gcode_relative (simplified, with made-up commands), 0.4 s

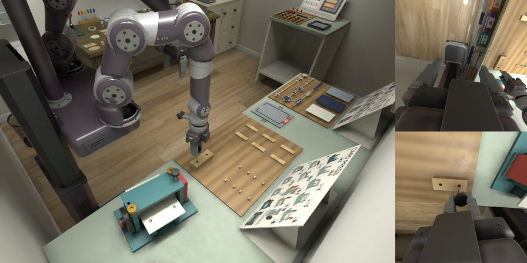R 282 -326 956, 0 0 -100, -96 -27 0, 28. L 412 -42 1147, 0 0 -100, 0 -100 0, 94. Base. Camera -198 -769 1679, 53 49 -69, 71 -70 5

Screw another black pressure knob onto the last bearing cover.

T1 G91 G1 X-0.3 Y0.2 Z34.6 A0.3 B-0.2 C0.1 S18.6
T2 G91 G1 X0.7 Y0.1 Z-0.3
